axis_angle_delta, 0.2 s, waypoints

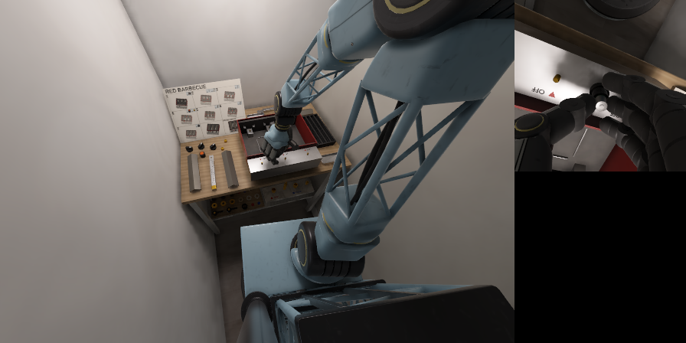R 495 49 150, -3 8 -100, -46 89 9, 10, tips 0 -17 176, 30 10 177, 0 16 178, -30 11 177. Base. Camera 9 195 795, 53 -7 -84, -13 -99 0

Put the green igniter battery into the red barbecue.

position: 0.0 0.0 -0.1; gripper: 0.0; thumb: 0.0 0.3 0.0; index: 0.0 0.0 0.0; middle: 0.0 -0.4 -0.2; ring: 0.0 0.0 0.0
base: 0.0 0.0 0.0
